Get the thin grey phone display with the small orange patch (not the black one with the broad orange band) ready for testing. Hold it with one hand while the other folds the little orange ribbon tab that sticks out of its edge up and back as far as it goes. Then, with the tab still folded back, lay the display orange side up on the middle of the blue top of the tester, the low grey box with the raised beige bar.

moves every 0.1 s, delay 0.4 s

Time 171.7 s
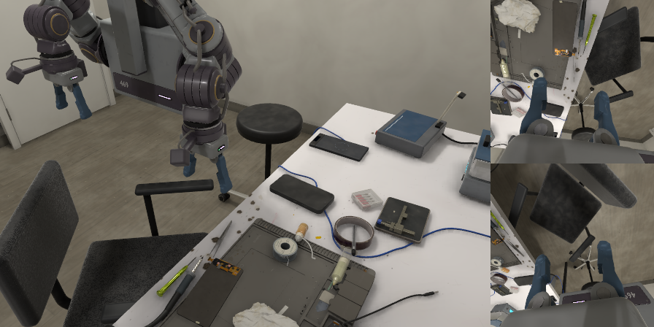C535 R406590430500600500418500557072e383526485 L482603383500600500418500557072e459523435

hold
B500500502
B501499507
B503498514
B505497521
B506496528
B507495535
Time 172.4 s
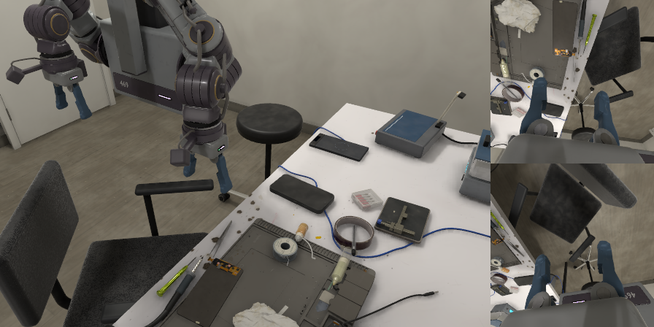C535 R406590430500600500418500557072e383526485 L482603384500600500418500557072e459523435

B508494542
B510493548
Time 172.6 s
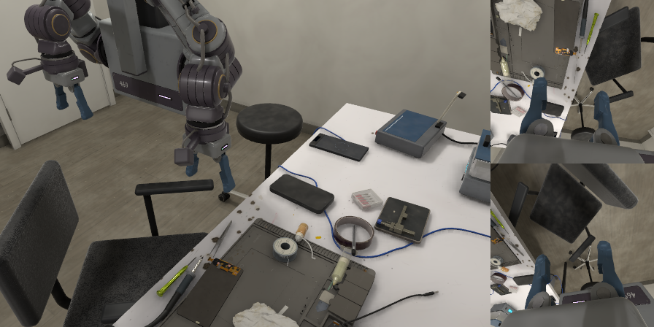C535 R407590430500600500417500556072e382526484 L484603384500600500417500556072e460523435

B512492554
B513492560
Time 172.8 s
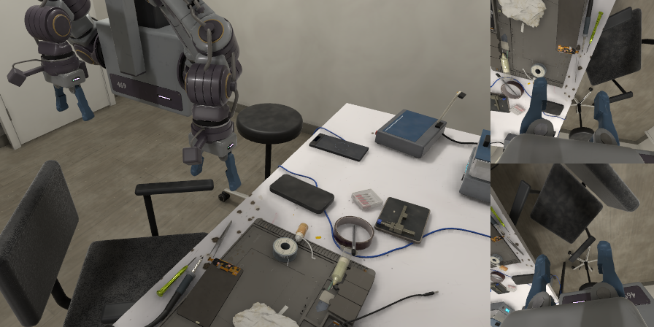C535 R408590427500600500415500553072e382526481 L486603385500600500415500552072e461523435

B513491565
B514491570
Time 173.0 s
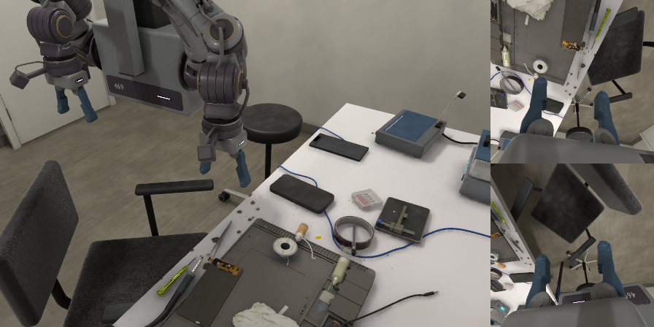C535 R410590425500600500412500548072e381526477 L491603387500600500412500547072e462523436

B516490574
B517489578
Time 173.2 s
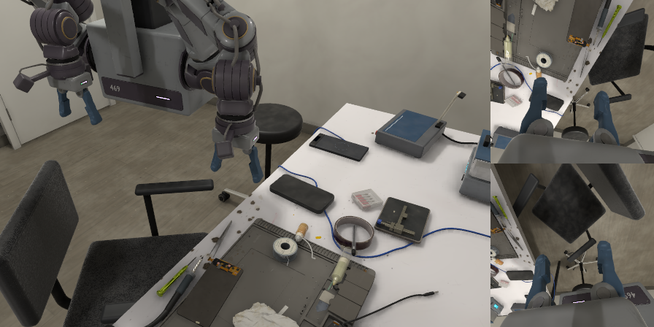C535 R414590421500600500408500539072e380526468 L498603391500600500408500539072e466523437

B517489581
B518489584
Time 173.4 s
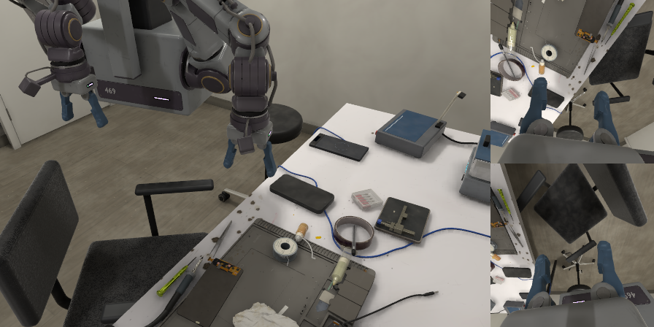C535 R418590418500600500405500532072e380526464 L503603394500600500405500532072e467523437

B518489586
B519488588
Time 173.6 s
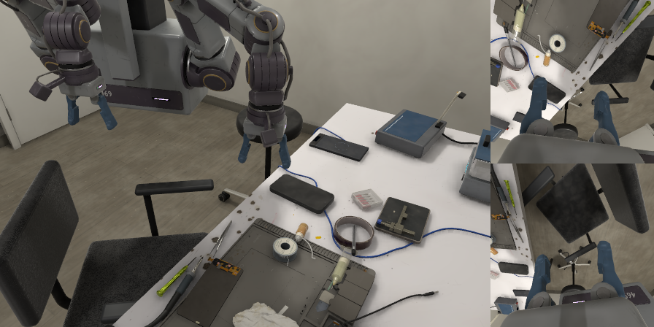C535 R423590415500600500402500522072e381526456 L511603400500600500402500522072e470523439

B519488589
B519488590
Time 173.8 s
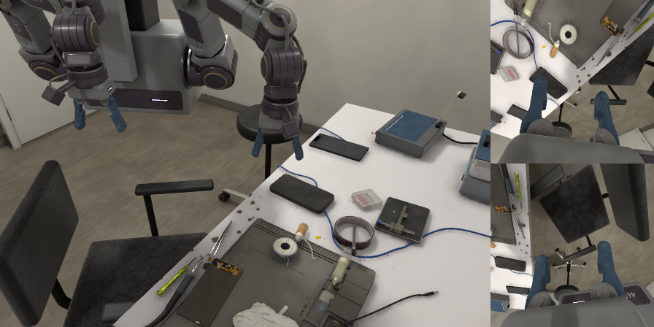C535 R428590411500600500401500511072e382526448 L517603406500600500401500510072e473523441

B519488589
B519488589
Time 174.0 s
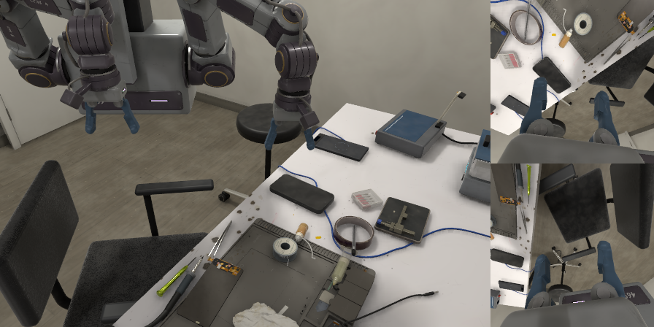C535 R437590407500600500400500495072e386526434 L526603417500600500400500495072e477523444

B518489588
B518489586
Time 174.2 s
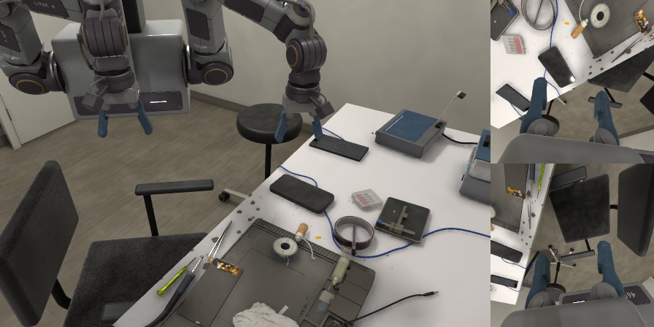C535 R445590406500600500402500482072e391526426 L531603426500600500402500482072e479523447

B518489583
B517489580
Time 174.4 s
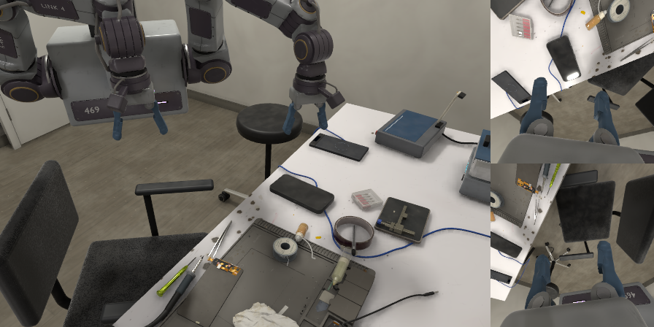C535 R452590405500600500405500470072e396526418 L536603436500600500405500470072e481523450

B516490576
B515490572
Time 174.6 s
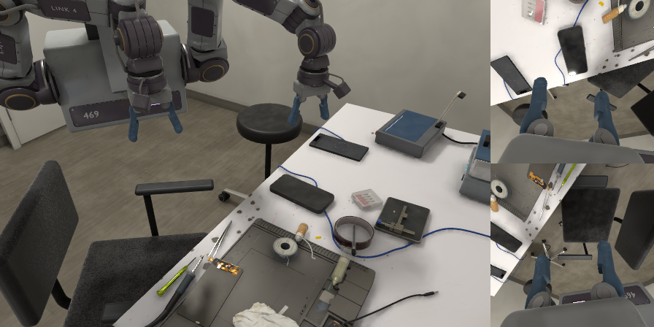C535 R458590405500600500408500461072e399526414 L538603444500600500408500461072e482523452

B514491568
B513491564
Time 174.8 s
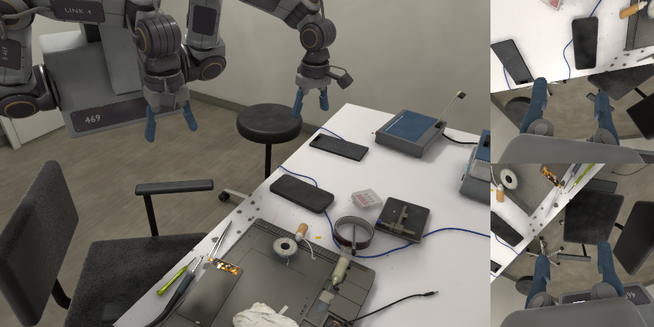C535 R467590406500600500415500448072e409526405 L540603457500600500415500447072e484523457

B512492558
B511493552
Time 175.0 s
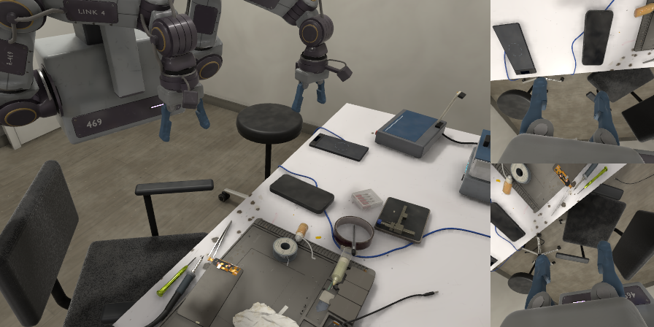C535 R472590407500600500419500441072e412526403 L540603464500600500420500441072e484523459

B510494545
B508494539
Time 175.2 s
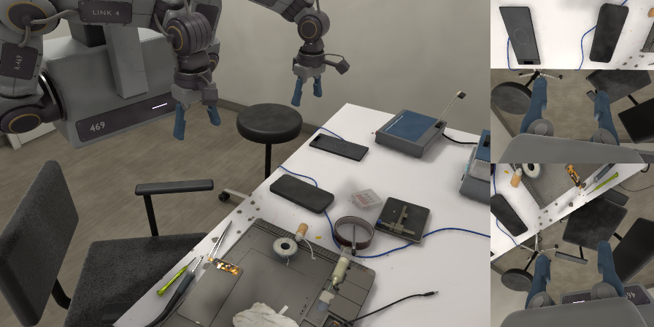C535 R478590410500600500427500431072e422526397 L540603474500600500427500431072e485523463

B507495533
B505496526
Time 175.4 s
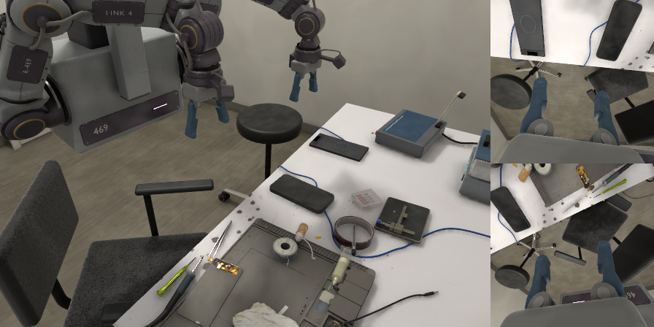C535 R483590412500600500433500426072e427526395 L539603481500600500433500426072e485523465

B504497519
B502498511
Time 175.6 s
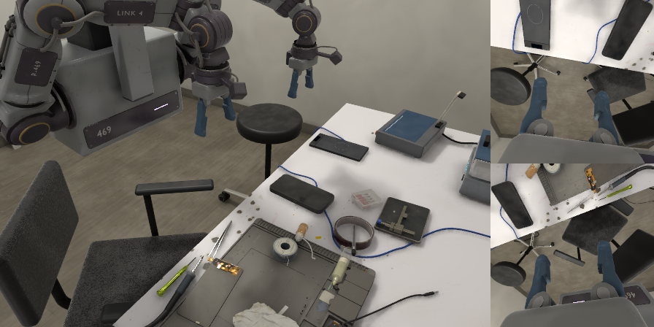C535 R486590414500600500438500422072e431526393 L538603486500600500438500422072e485523467

hold
hold
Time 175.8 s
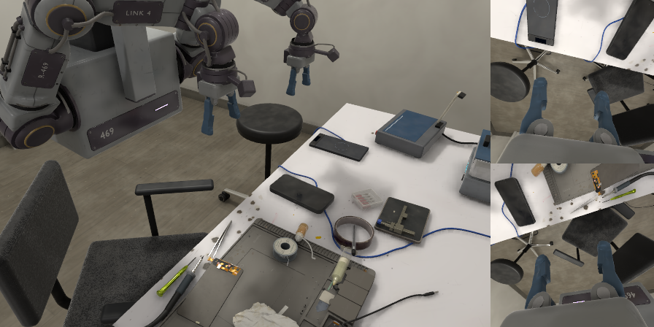C535 R488590415500600500441500419072e434526392 L536603490500600500442500419072e485523468

R500501499500499500500 L499500499500500500496
R500505495500495499500 L496503490498500501500
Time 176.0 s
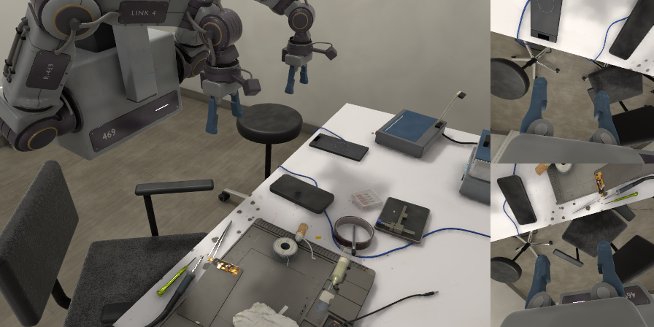C535 R489590416500600500443500418072e435526392 L536603492500600500443500418072e484523468

R499509490500489498500 L491506479496500502490
R499515485501483497500 L484510465493501504500
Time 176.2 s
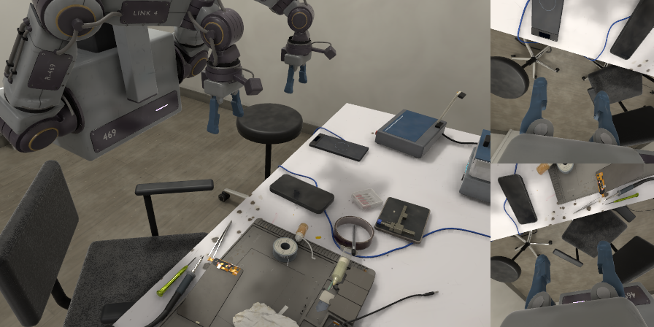C535 R490590416500600500444500417072e435526392 L536603492500600500444500417072e484523469

R498519481501478496500 L479513453490501505492
R498521478501476496500 L475515445488501506500
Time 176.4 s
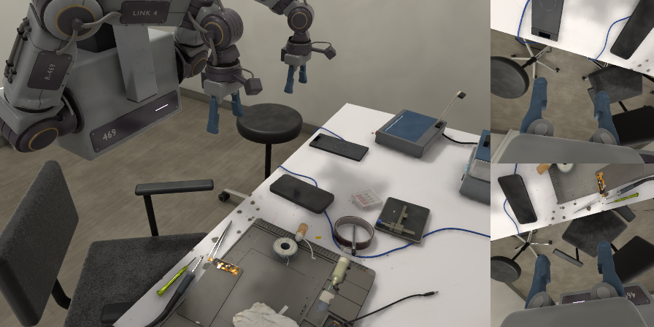C535 R490590416500600500444500417072e435526392 L536603492500600500444500417072e484523469

R498522476501474495500 L473516442487501506490
R498523476501474495500 L472516440487501507500
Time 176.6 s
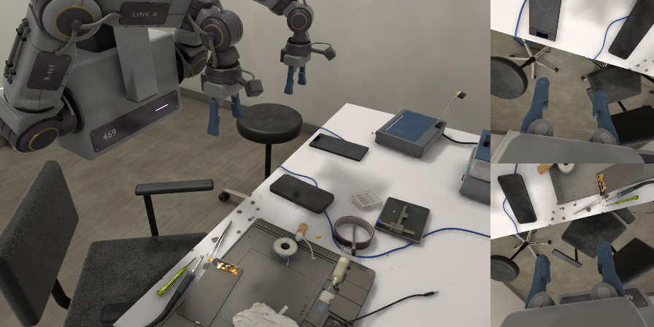C535 R490591415501600500447500415072e435526390 L535603490499600499444498417063e484523468

R498523476501474495500 L472516439487501507491
R497523477501474495500 L472516439487501507500
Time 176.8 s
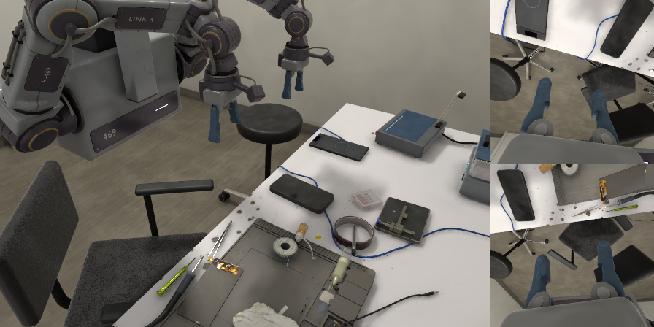C535 R489593412502600501456502410072e434526387 L532605484497600494444494418058e482523467

R497523477501474495500 L472516439487501507491e501505491
R497523477501474495500 L472516439487501507500e504504495
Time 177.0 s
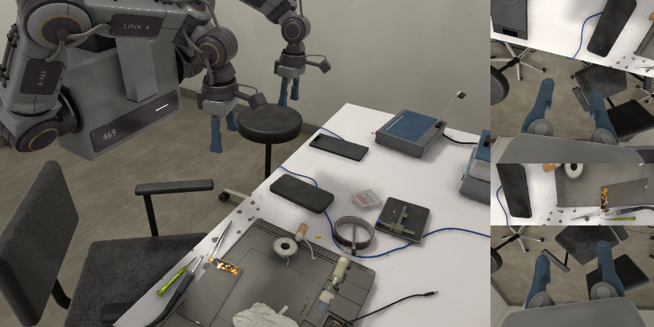C535 R489597409505600501469503405072e433527383 L528608475494599488444487419051e481523467

R498523476501473495500 L472516439486501507490e507503498
R498523476501473495500 L472516439486501507500e509504500
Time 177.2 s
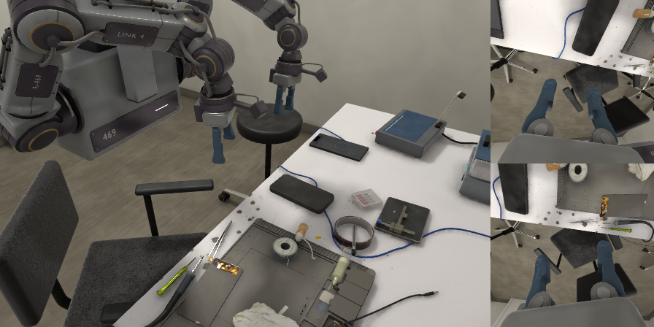C535 R489600405507600503482504402072e432528379 L524610466490598482444480420044e480523466

R498523476501473495500 L472515439486501507491e513504502
R498523477501474495500 L471515439486500507500e515507499
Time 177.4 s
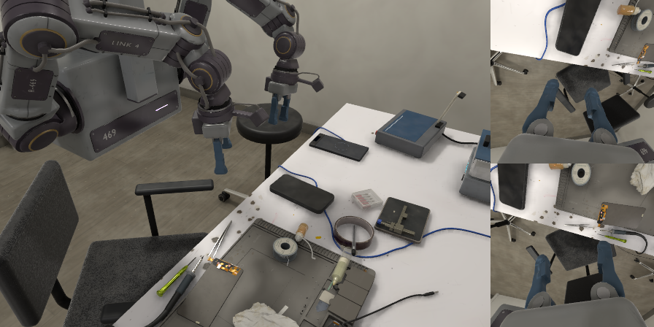C535 R488605401510599505499505400072e431529374 L519613455486596475444471422035e480524464

R497522477501474495500 L471515438486500507491e517510495
R497523477501474495500 L472515439487500507500e520512495
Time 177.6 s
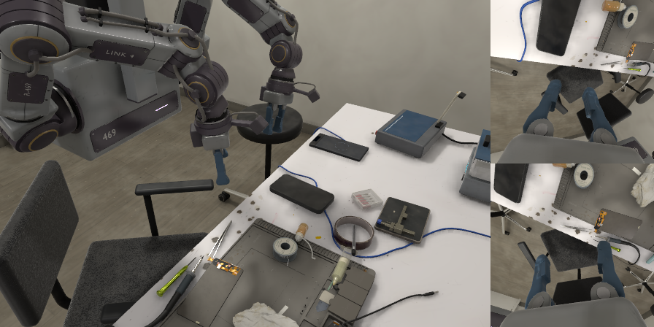C535 R488607398511599507510505401072e430530373 L516615448483594470445466424031e481524464

R497523476501474495500 L472515439487501506491e521516492
R497523476500474495500 L473515439486501506500e519519487
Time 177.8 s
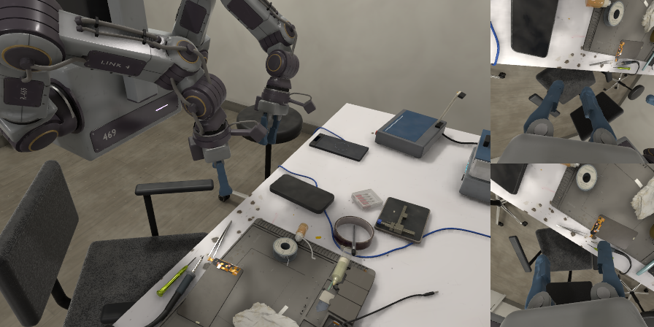C535 R488612393513599509528506404072e429532368 L510618437479590463446457428022e483525464

R497523476500474495500 L473515439486501506496e518523483
R498523476500474495500 L473516441487500506500e521525484
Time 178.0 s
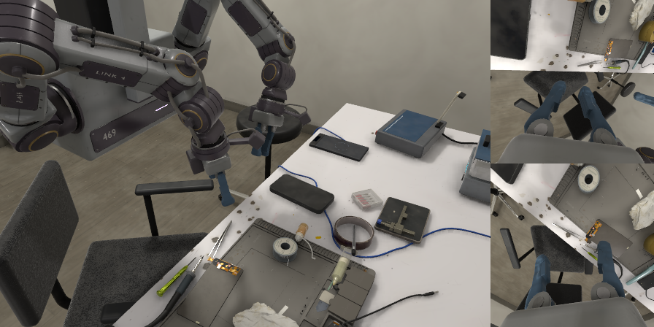C535 R487615390513598512541505409072e428533366 L506621427476587457448451431014e486527462

R497523476501474495500 L473518443488500506495e520528483
R497524476501474495500 L475521449490500505500e519529483
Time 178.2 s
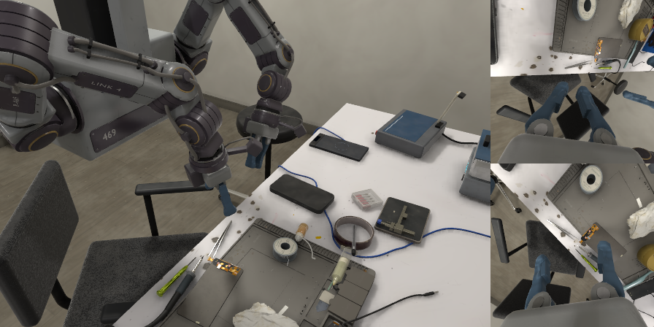C535 R487619386514598514553505415072e428535363 L502623418472583452449445434007e489529461

R497527477501474495500 L477525455e517531483
R497535481501478496500 L479528463495500502500e516532484
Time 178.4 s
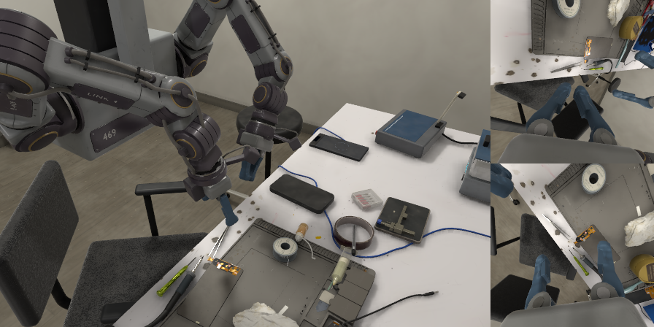C535 R487622383515598516564503424072e428537361 L498626409469579446450439438002e492533458

R498543486500484497500 L481530469e515532486
R499546492500490498500 L484529475e511530486
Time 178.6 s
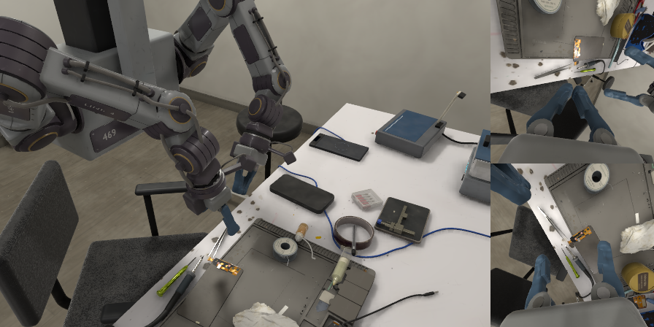C535 R486625380515597518572502431072e428538360 L494628403467576443452435441000e493535457

R499542496 L486526479499499500500e506526486
R500530498 L491519486
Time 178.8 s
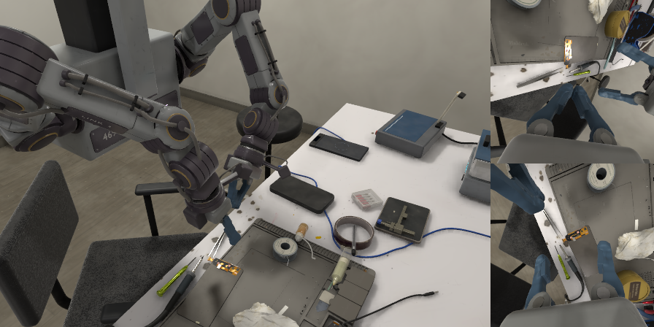C535 R486629376514597521581501441072e428540358 L491631395465572440453431444000e496540454

hold
R500507500 L498505496
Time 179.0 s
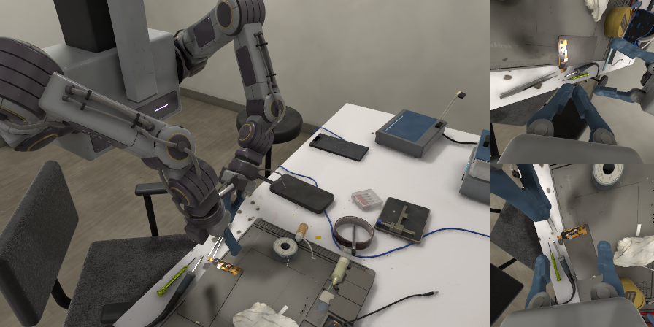C535 R485635374514596523587500450072e430543357 L488636390465571439454430445000e498545452

hold
hold
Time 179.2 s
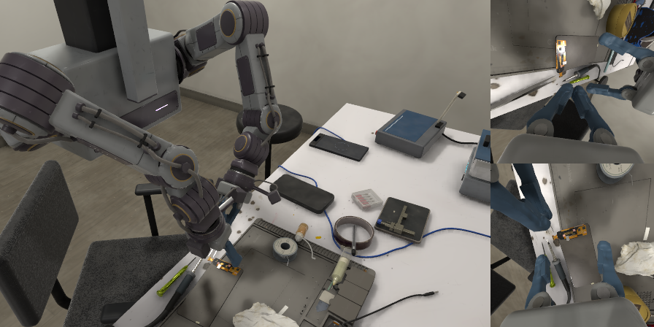C535 R485642373513596524589499454072e433547355 L485640387465571439454430446000e500549450

hold
R501508498 L499505496e504506500
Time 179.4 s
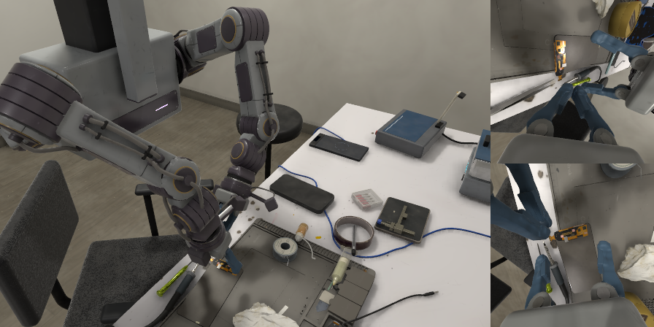C535 R485645373513596524589499454072e434549355 L484642385465570438454430446000e500551448

R503516497 L498510492e507512500
R503521497 L496515489e507517497
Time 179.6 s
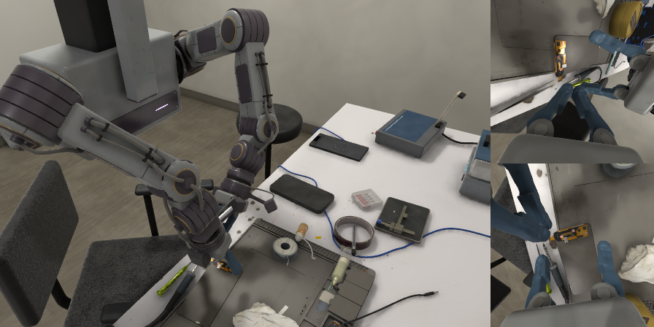C535 R485646373514596523589498454072e434550355 L484643385465570438454430446000e500551448

R502521497 L496516488
R501519499 L496516489
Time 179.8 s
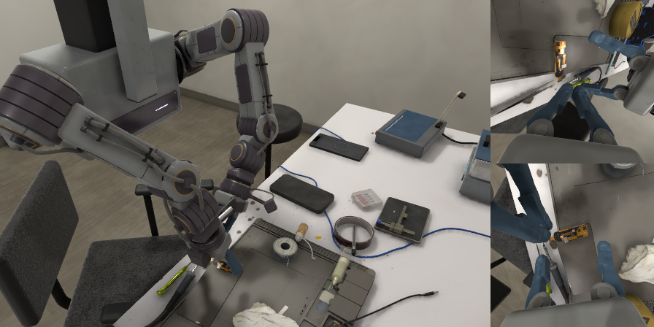C535 R485646373514596523589498454072e434550355 L484643385465570438454430446000e500552448

R500516499 L497516491
R500512500 L498515495
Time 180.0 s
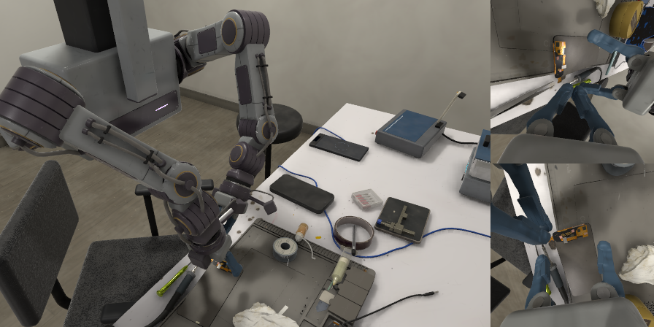C535 R486647372514596523589498454072e435551355 L484644384465570438454430446000e500553448

R501509500 L499513497e505513499
L500510499e507511502
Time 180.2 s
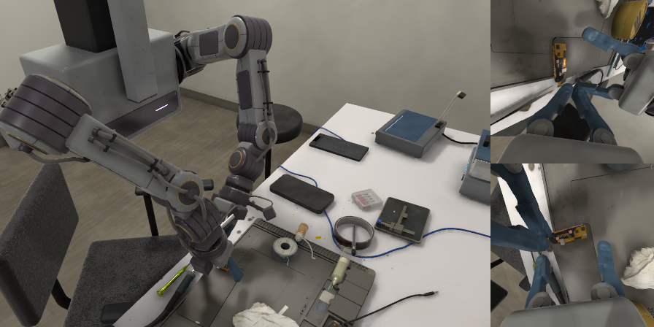C535 R486651372514596524589499454072e436553354 L483646382465570438454430446000e501556447

L500507500e507507504
L500505500e505507502
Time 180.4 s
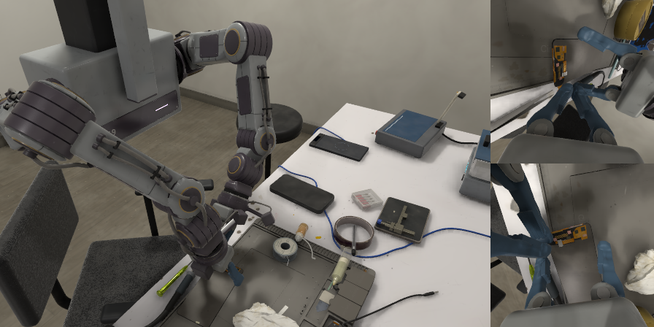C535 R486654372514596524589499454072e438556354 L482649380465570438454430446000e501560445

L501504500
hold
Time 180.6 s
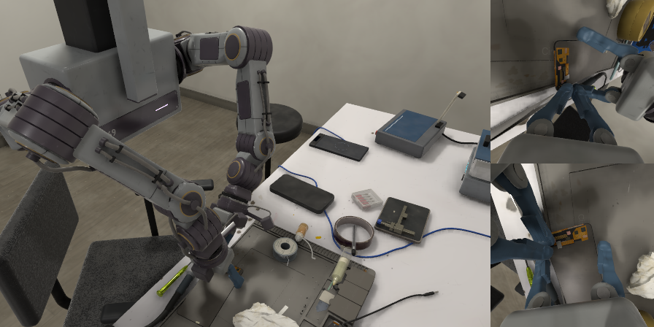C535 R486655372514596523589498454072e438556354 L482651380465570438454430446000e502561445

hold
hold
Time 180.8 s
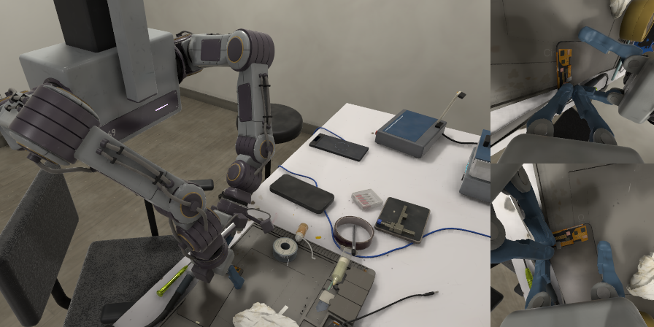C535 R486655372514596523589498454072e438557354 L482652380465570438454430446000e503563446

hold
hold
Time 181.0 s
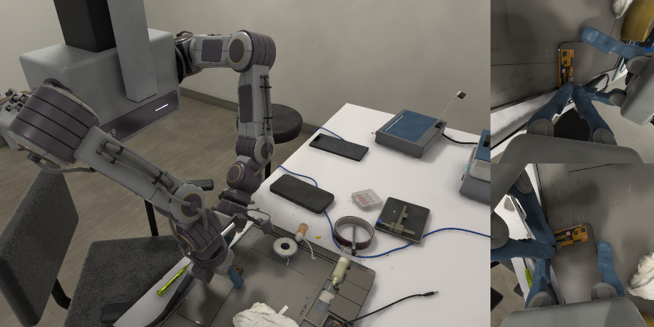C535 R486656372514596523589498454072e438557354 L482653379465570438454430446000e504563446

R500501500501500500495
hold
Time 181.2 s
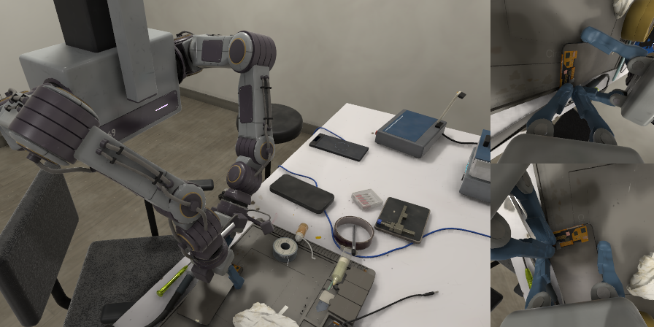C535 R486656372514596523589498454072e438557354 L482653379465570438454430446000e504563446

hold
R500501500500500501504
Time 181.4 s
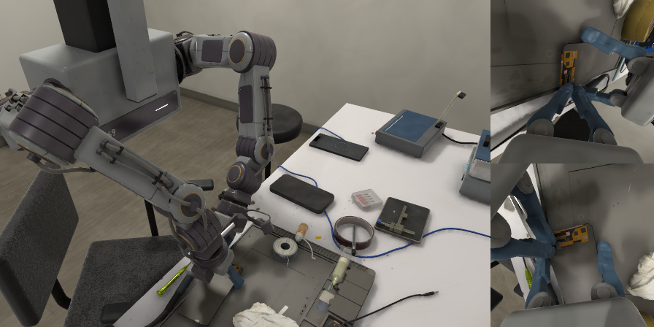C535 R486656372514596523589498454072e438557354 L482653379465570438454430446000e504563446

hold
L500501501
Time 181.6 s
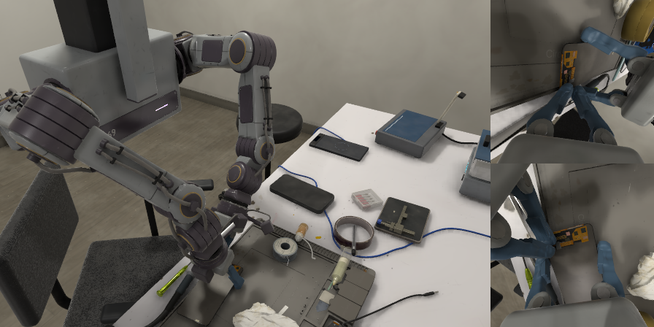C535 R486656372514596523589498454072e438557354 L482653379465570438454430446000e504563446

L500500501
L500495506
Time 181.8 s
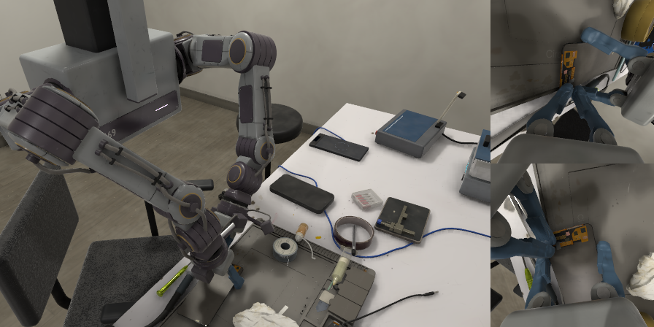C535 R486655372515596524589498454070e438557354 L482653379465570438454430446000e504563446

L500489511
L500484520
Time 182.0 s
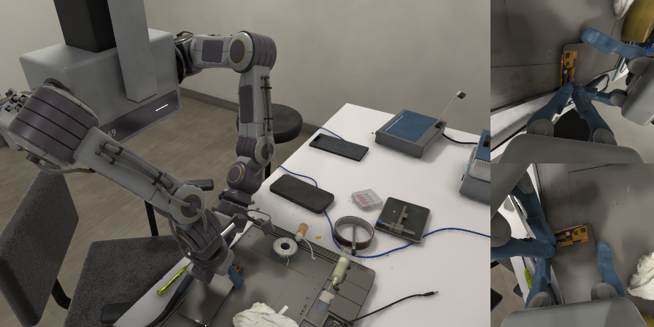C535 R487655372514596523589498454070e438557354 L482653379465570438454430446000e504563446

R499500500 L500481525
R499495500 L497476524
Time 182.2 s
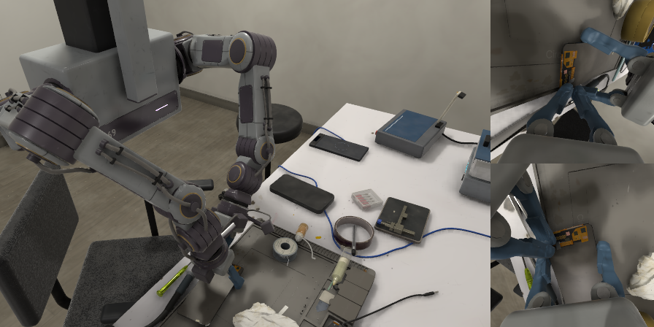C535 R487655372514596523589498454070e438557354 L482653380465570438454430446000e504563446

R499487500 L495471518
R500474500 L492468511
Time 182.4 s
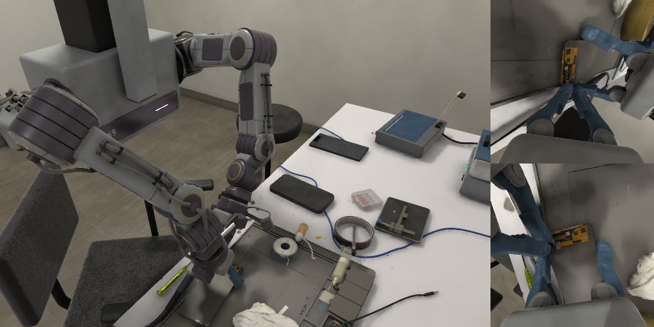C535 R487655372514596523589498454070e438557354 L482651381465570438454430446000e504562447

R500463500 L492469505
R500454500e481472502 L494477502
